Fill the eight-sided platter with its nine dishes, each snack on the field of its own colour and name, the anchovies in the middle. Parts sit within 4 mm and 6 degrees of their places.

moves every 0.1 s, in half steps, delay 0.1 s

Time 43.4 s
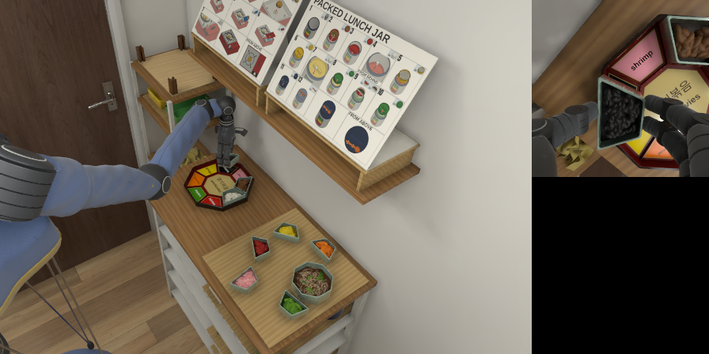C544 R474825619500600500478500403054t500462676i515538678m485538678e420758510

R497526497
R497520499
R497514499
R497508499
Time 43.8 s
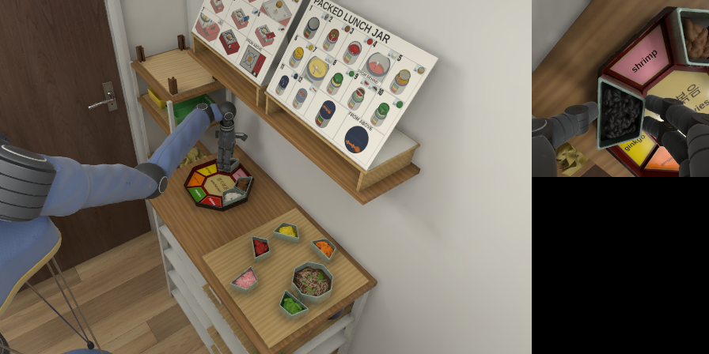C544 R474832619499600500478499402054t500462676i515539678m485538678e417758511

R499506498
R499504498
hold
hold
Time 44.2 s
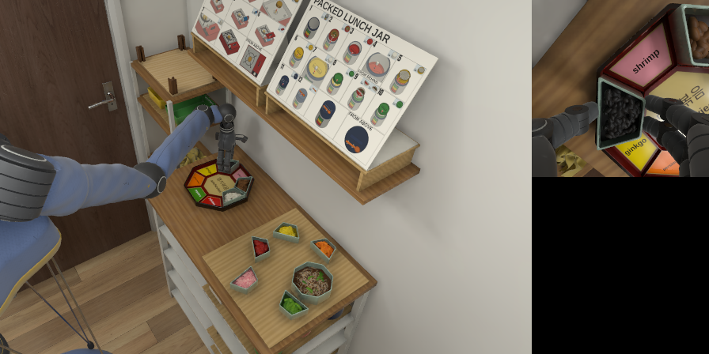C544 R474833619500600500478500402055t500462676i515539678m485539678e416758511

Rt500512497i500491498m500490498
R497496499t500504500i500497500m500497500
R497494499t500499500i500501500m500501500
R497490499t500498500i500502500m500502500
R497476497t500497500i500503500m500503500e508498499
R501456493501498497500t500496500i500504500m500504500
R518442475501486497500t500492500i500506500m500506500
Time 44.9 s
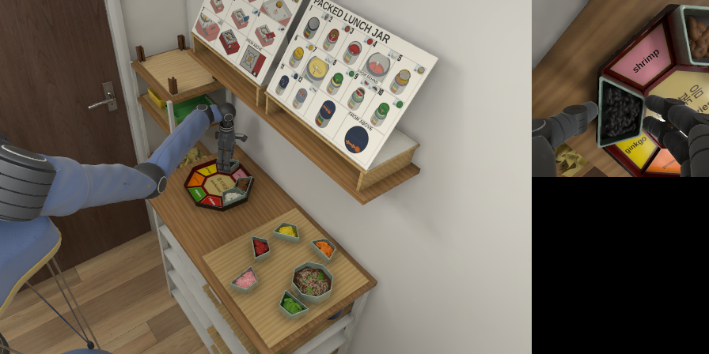C544 R474832619500600500478500402059t500459676i515541678m485541678e417758511

R534440451506472498500
R557458423512456493500i500503500
R569476405520446485500
R569484400524444475500
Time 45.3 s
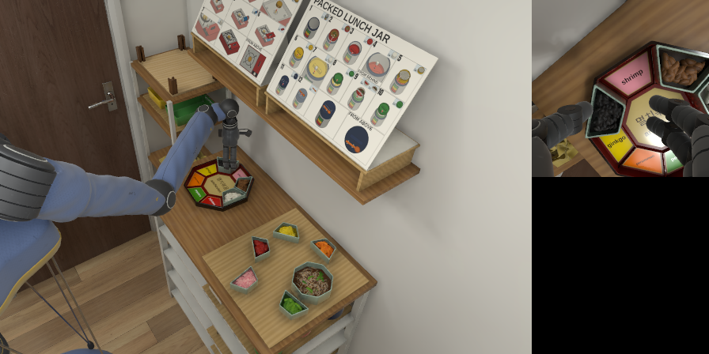C544 R483821608505600507503507400072t500452676i515547678m485546678e426773490

R568484403528446467500
R564484409527448461500
R565484411525452455500
R565486411518456449500
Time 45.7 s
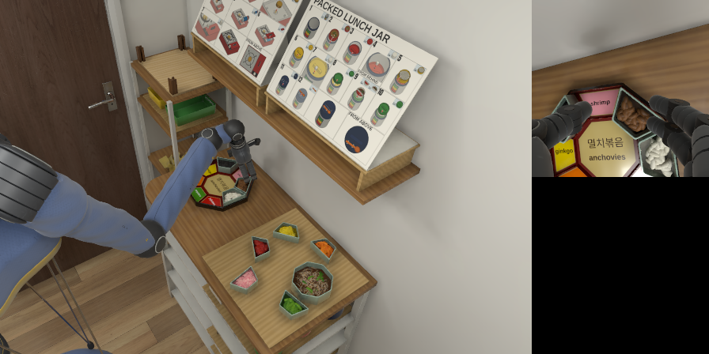C544 R498817589520593531545520413073t500452676i515547678m485547678e410791468

R569488405512456445500
R574490400501456445500
R577492397491456447500
R581498397477456455500
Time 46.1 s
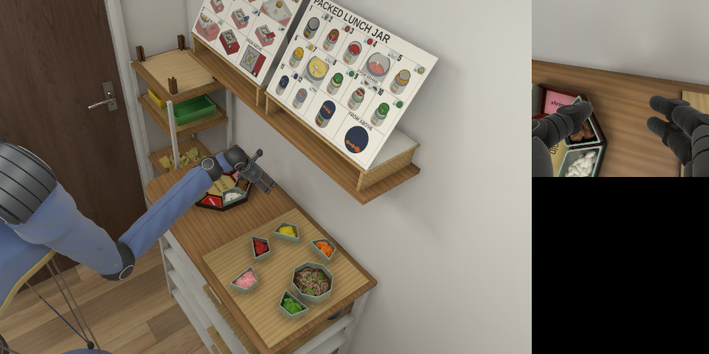C544 R514814569539580546576501434073t500452676i515547678m485547678e395798454

R580502400464456465500
R581504402456456477500
R577506408450456490500
R573506414448456504500
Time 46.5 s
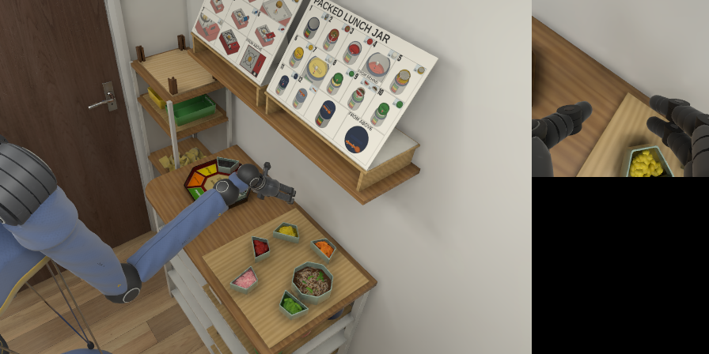C544 R529815550543581540588472462073t500452676i515547678m485547678e407800442

R572508416449456512500
R569508420452454520500
R570510417455452523500
R573508416461448527500
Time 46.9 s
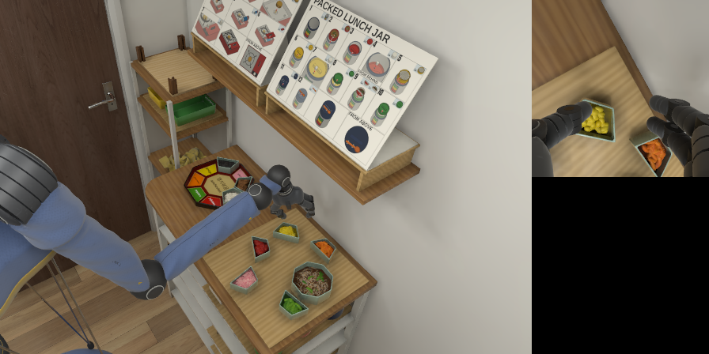C544 R547818529523596517596475511073t500452676i515547678m485547678e431791448

R574508413468448526500
R572504416476450521500
R561504423485454515500
R542504444492466508500
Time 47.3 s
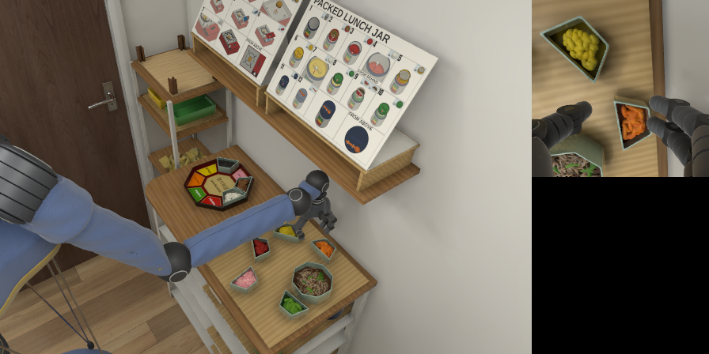C544 R560821513504600503589495546073t500452676i515547678m485547678e444783453

R525506466496480502500
R507504486499490498500
R500500496
hold
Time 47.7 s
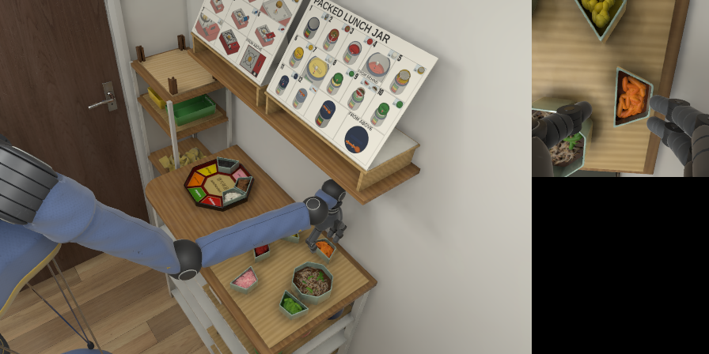C544 R567823504501600500578499562073t500452676i515547678m485547678e450780452

hold
Rt500512500i500514500m500514500
Rt500519500i500520499m500520499
Rt500519500i500519499m500518499
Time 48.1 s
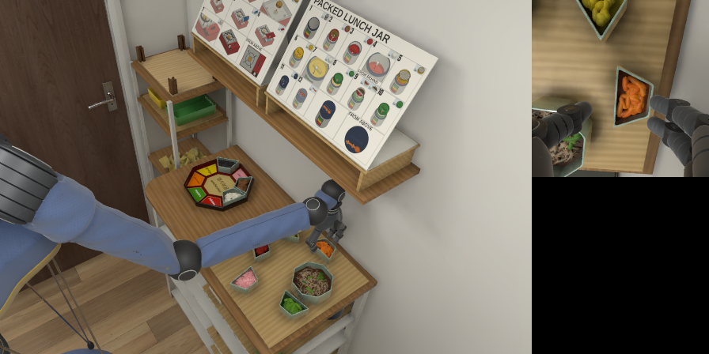C544 R567823504501600500579499562073t500454677i515549678m485549678e450780452

Rt500513500i500513500m500513500
Ri500507500
hold
hold
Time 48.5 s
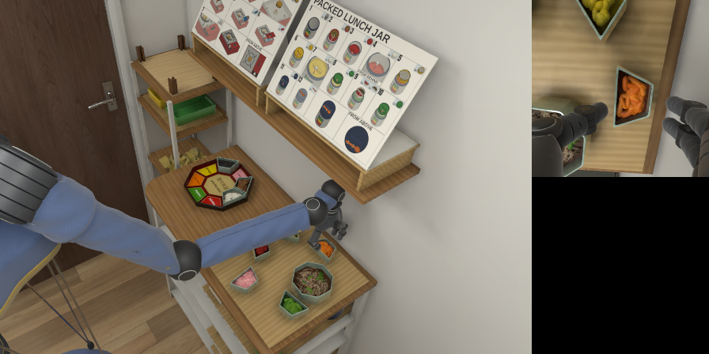C544 R567823504501600500579499562074t500474677i515570678m485570678e450780452

hold
hold
R494510500501502502500
R492526501
R492534501
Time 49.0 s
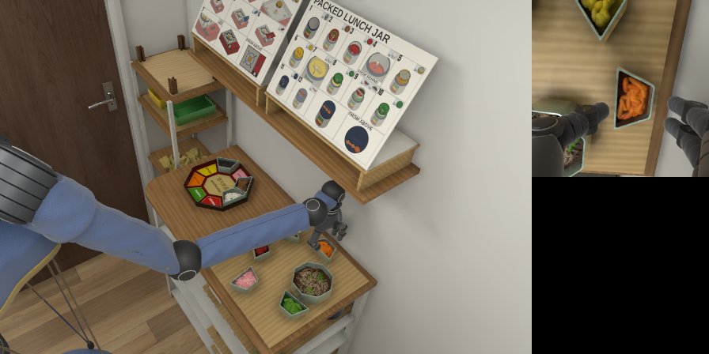C544 R567825505500600500579500561074t500474677i515570678m485570678e450780452

R493532499
R493524499500500500500
R496514500
hold
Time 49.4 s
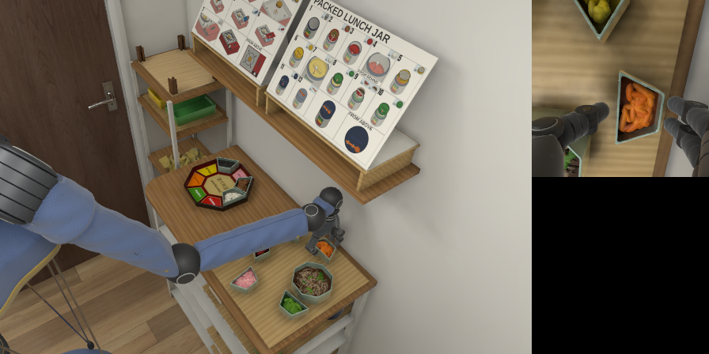C544 R566832505500600500579500561074t500474677i515570678m485570678e449782450

R497498499
hold
hold
Rt500514500i500490500m500490500
hold
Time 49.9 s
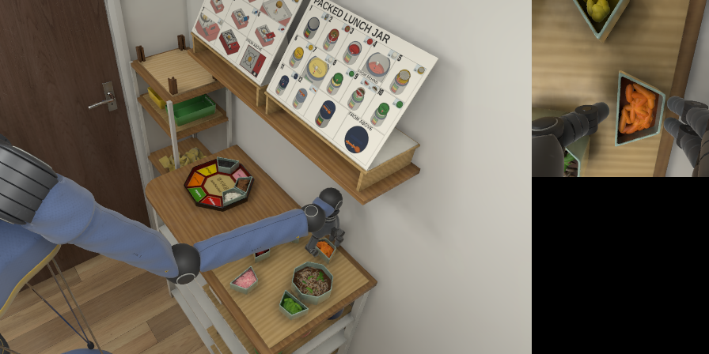C544 R566833505500600500579500561073t500474677i515570678m485570678e449782450

Ri500492500
Rt500505499i500496500m500495500
Rt500508498i500494500m500493500
Rt500510497i500491500m500491499
Rt500513496i500489500m500489499
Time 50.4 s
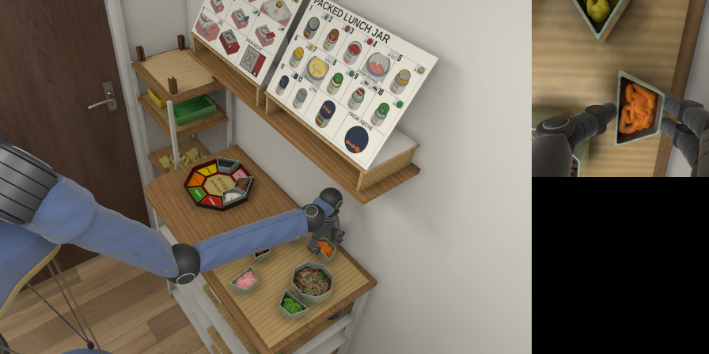C544 R566833505500600500579500561055t500485678i515563678m485563678e449782450

Rt500515495i500487501m500487500
Rt500516494i500485501m500485501
hold
hold
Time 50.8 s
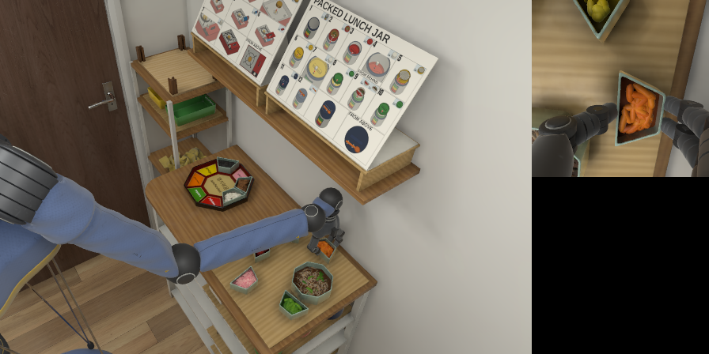C544 R566833505500600500579500561054t500486678i515563678m485563678e449782450

R497476499
R496452500
R490424506500502500500
R475412517500504500500
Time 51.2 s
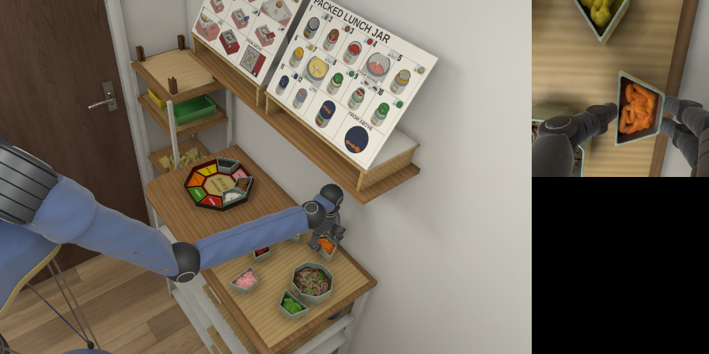C544 R565824505500600500580500560054t500486678i515562678m485563678e449781453

R443434541500510500500
R413470562498516501500
R396492573498520501500
R395496576500520500500
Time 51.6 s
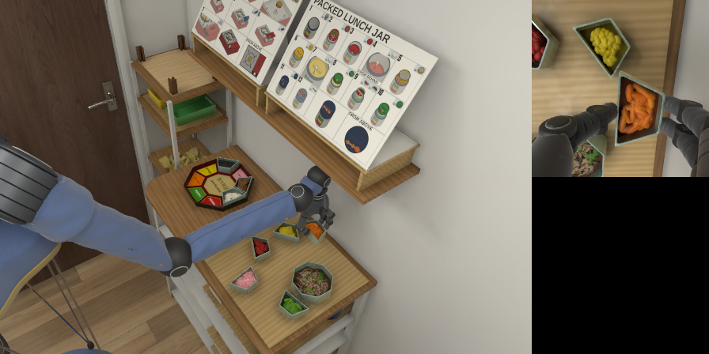C544 R552816515500600500584500553054t500486678i515562678m485563678e443783457

R395498576500520500500e446518520
R397496575501520502500e448514521
R396498573501520502500e452512515
R397496575501520502500
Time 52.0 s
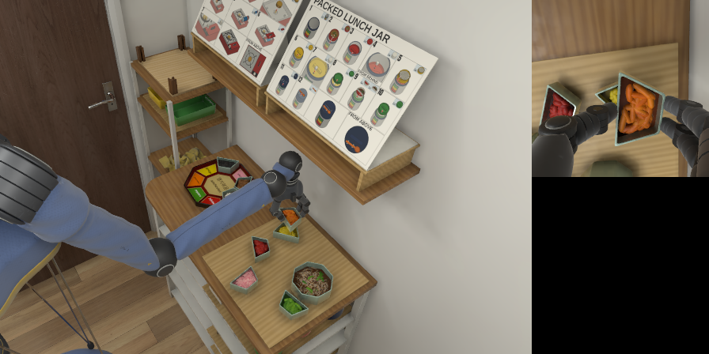C544 R531816531500600500592500540054t500486678i515562678m485563678e430788459

R397496575501520502500
R396496573503520501500
R394498574502520499500
R397496575500518500500
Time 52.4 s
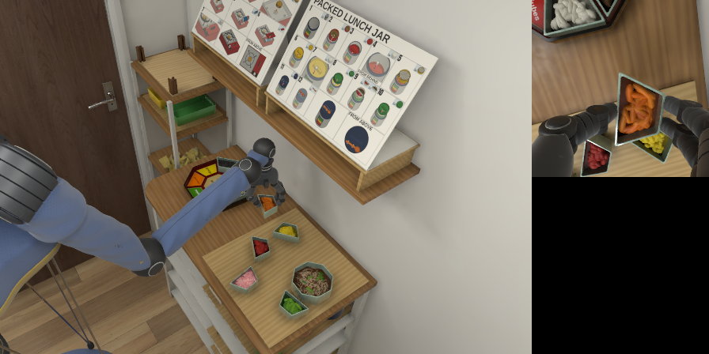C544 R506816549501600500597499524054t500486678i515562678m485563678e419791461

R397496575501518502500
R398496572501520502500
R396496573503520501500
R397496575503520501500e471496529
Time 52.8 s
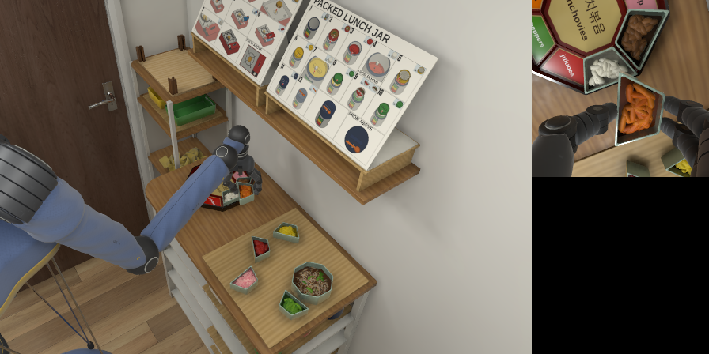C544 R484816566501600499600500509054t500486678i515562678m485563678e414791464

R397496575501520502500e472494533
R396496573501520502500e477490533
R396496573503518501500e477488533
R397496575502518499500e478486537
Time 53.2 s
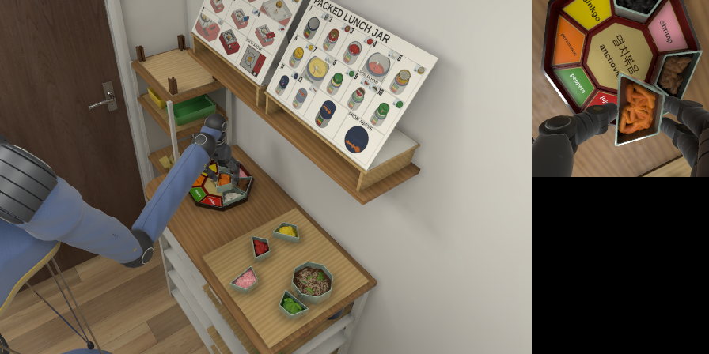C544 R462816582500600500600500495054t500486678i515562678m485563678e408790470

R397496575500520500500
R398498572503520501500
R409506563503516501500
R426518550501514502500
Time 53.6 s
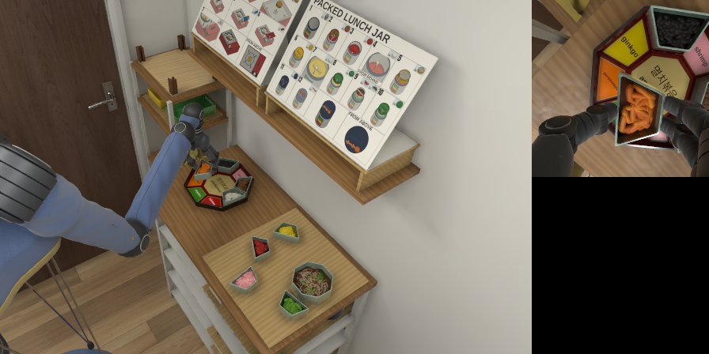C544 R444817596501600500598499482054t500486678i515562678m485563678e405788476

R455526532
R479528513502504499500
R496516500
hold
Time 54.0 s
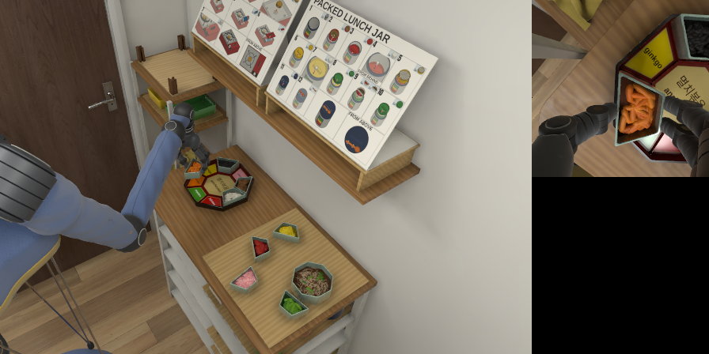C544 R436823602500600499597499476054t500486678i515562678m485562678e402787479

hold
hold
R499506498502498499500
R501516497
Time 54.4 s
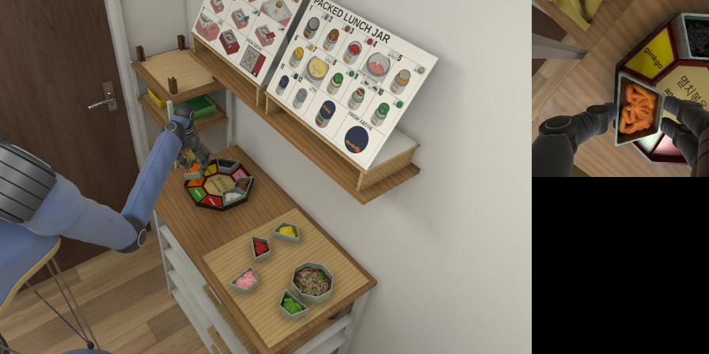C544 R436823602500600500597500477054t500486678i515562678m485562678e402787479

R500524496501498502500
R499528498
R497530499
R496524500
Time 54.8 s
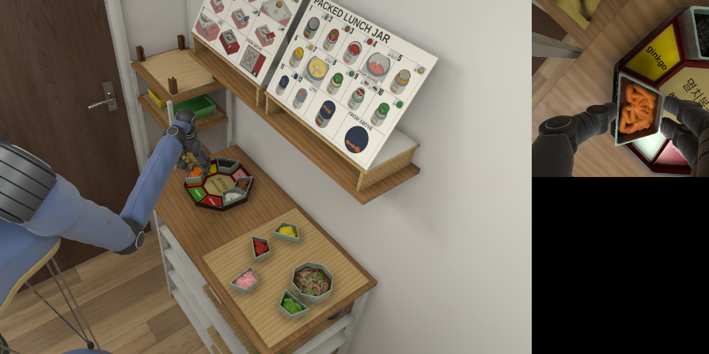C544 R436829601499600500598501478054t500486678i515562678m485562678e401787478

R497518499
R497510499
R497508499
R497506499
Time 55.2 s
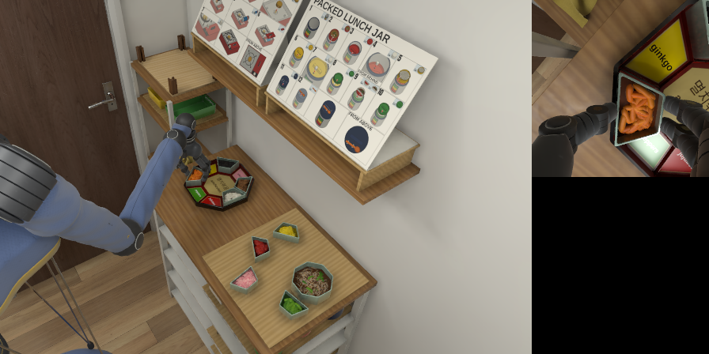C544 R436833601499600501598501478054t500486678i515562678m485563678e401788477

hold
hold
Rt500501499i500499500m500499500
Rt500499500i500499500m500499500
R497502499t500499500i500501500m500501500
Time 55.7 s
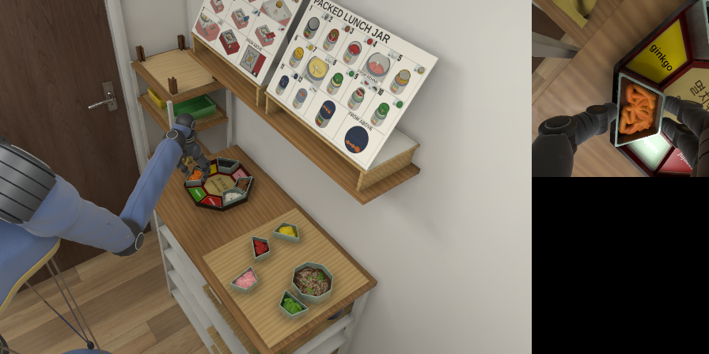C544 R436834601500600501598500478056t500485678i515564678m485564678e401788477

R497496499t500498500i500502500m500502500
R497476499t500497499i500504500m500504500
R500458494t500489499i500508500m500508500
R515444474504496498500t500474499i500515500m500515500
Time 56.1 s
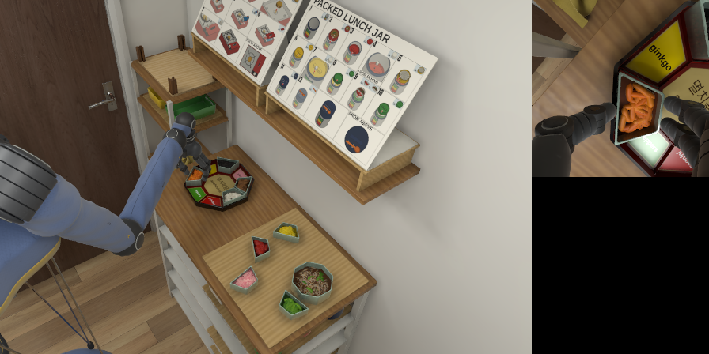C544 R436831601500600501598501478062t500482678i515566678m485566678e401788477

R536442451507494497500t500469500i500516500m500516500
R558456420520492490500t500467499i500509500m500509500
R570474402533490484500t500479499i500501500m500501500
R570482397541488479500i500496500m500495500
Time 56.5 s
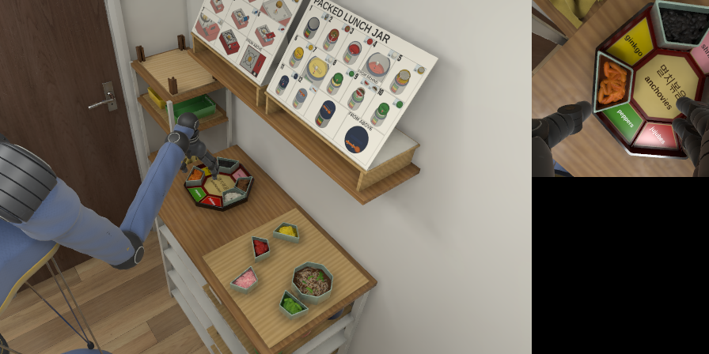C544 R446821589504599512598498483113t500447677i515582678m485582678e402792467

R566480403545490473500i500494500m500493500
R564482404545492466500i500494500m500493500
R572484397541492464500i500494500m500494500e456530341
R578486394529492464500t500501500i500494500m500494500e469518361
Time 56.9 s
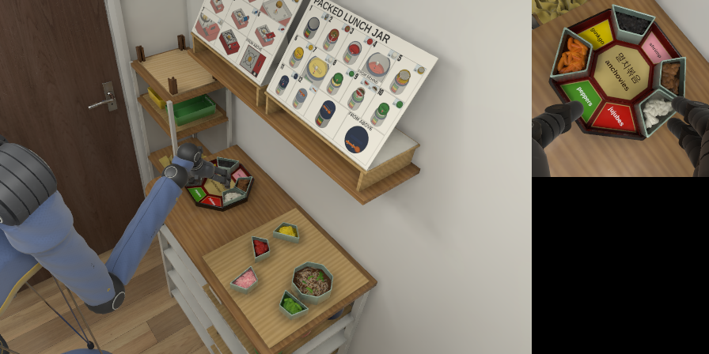C544 R461817569521588543598482487112t500441677i515575678m485574678e393803436

R580492396514494471500i500493500m500493500e489508390
R581500397494494481500i500493500m500493500e497504445
R584504398474494494500t500499500i500493500m500493500e499500509
R584510405457494507500t500499500i500493500m500493500e495496582
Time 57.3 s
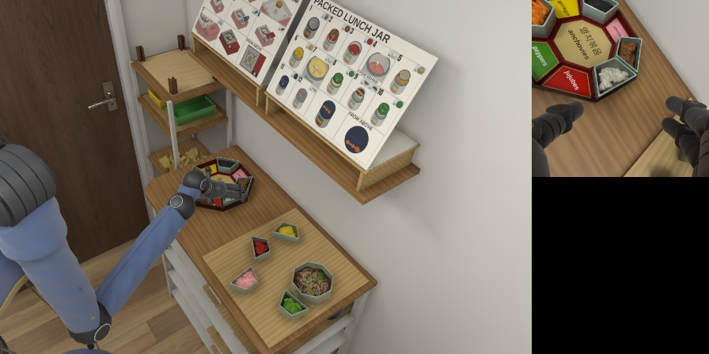C544 R479816547533581548594466492103t500441677i515567678m485566678e388806414

R585514407447492519500i500493500m500493500e519488620
R584518405445492529500i500494500e553480623
R585516402447490535500e587474605
R580512406457490531500e593476568
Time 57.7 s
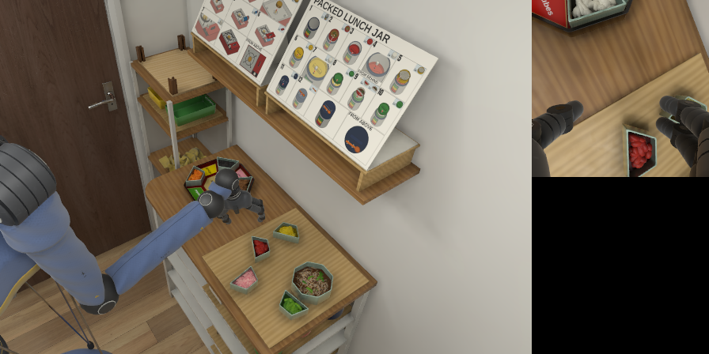C544 R497821525516597519598482508097t500440677i515559678m485559678e389803436

R571506415472492520500e579482534
R552506433483494511500
R529508455490494506500
R513506479
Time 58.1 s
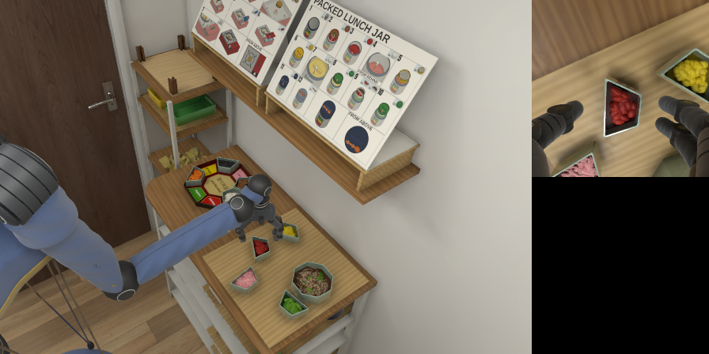C544 R510824509501600502599498516096t500440677i515558678m485559678e403800446

R504502494
R499500498
hold
Rt500498500m500499500
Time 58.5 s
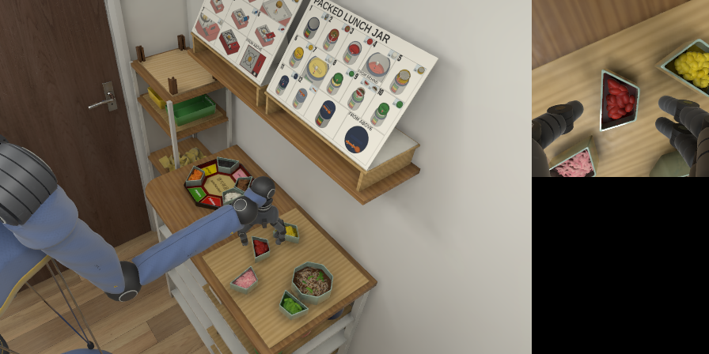C544 R512825507501600500599499517096t500440677i515558678m485559678e405800445

R497504499t500506500i500491500m500490500
R497516499500502500500t500510500i500488500m500488500
R497526497t500511500i500488500m500488500
R497530497498502501500t500508500i500488500m500488500
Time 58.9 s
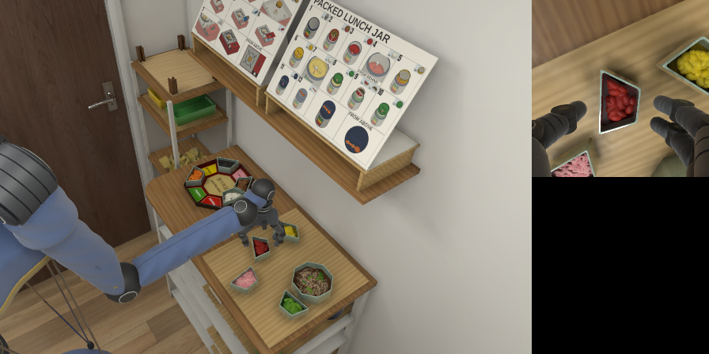C544 R512827507501600500599499516081t500447677i515550678m485550678e405800444

R497526499t500511500i500488500m500488500
R497516499t500511500i500495500m500495500
R497506499t500510500i500495500m500495500
Rt500505500i500496500m500496500
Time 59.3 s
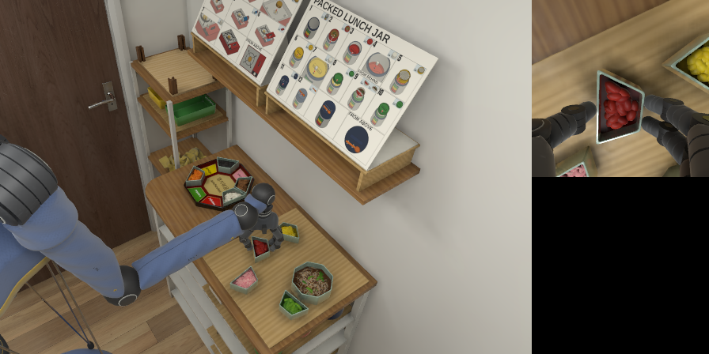C544 R512833507500600499599500516058t500459677i515539678m485539678e405800441

Rt500505499i500495499m500495499
Rt500516496i500487497m500487497
R497484499t500525492i500480495m500481495
R497466499t500522494i500483496m500483496
R489448509502494499500i500483496
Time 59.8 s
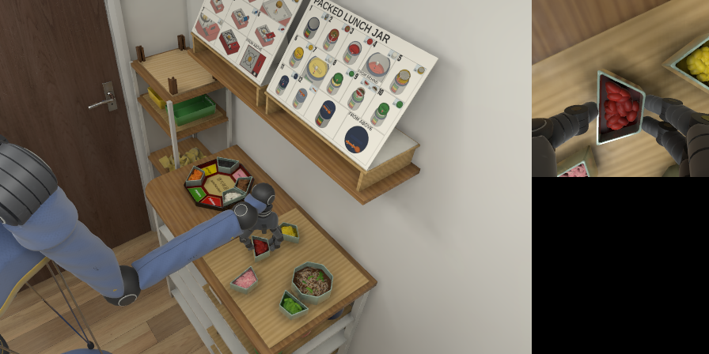C544 R512831507500600500599500516054t500462676i515538678m485538678e405800442

R474440526503486497500t500519495m500484497
R454450551502474495500t500518496i500484497
R437474573501460497500i500485497m500485497e475494539
R429492585500452500500t500517496e472492546
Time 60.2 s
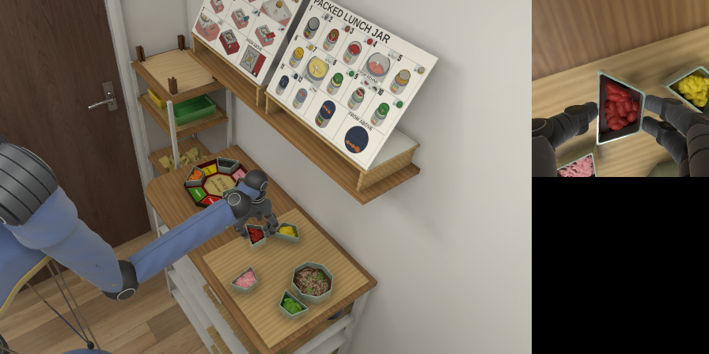C544 R505821515503600501595497530054t500461676i515538678m485537678e402800446

R426496589498450501500i500486497m500486497e473490546
R426496589498452501500t500517496e476490542
R424496590500452500500e474488543
R426496587500452500500t500516496
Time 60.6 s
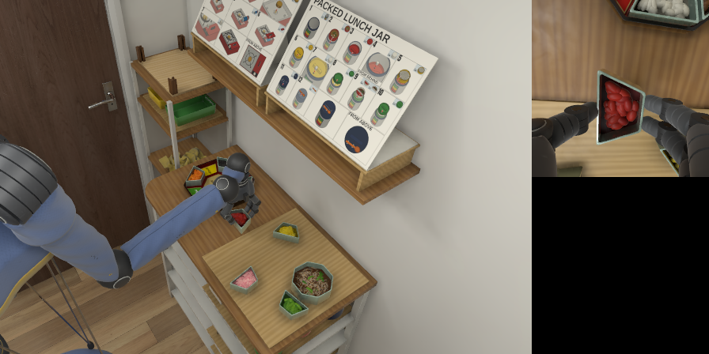C544 R490821534502600501578498562054t500461676i515538678m485537678e396798455

R424496590499450503500
R426496589499452503500
R426496589499452503500
R430496583499454503500
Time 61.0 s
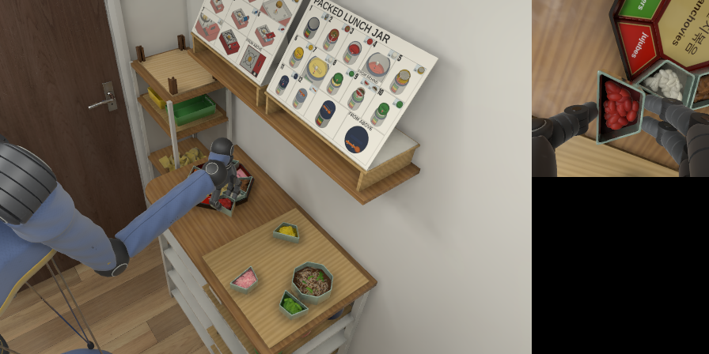C544 R472821556501600500547500588054t500461676i515537678m485537678e391795466

R439496573500460500500e498488531
R451500555500470500500e504494516
R467506535501480502500
R483506516503490501500
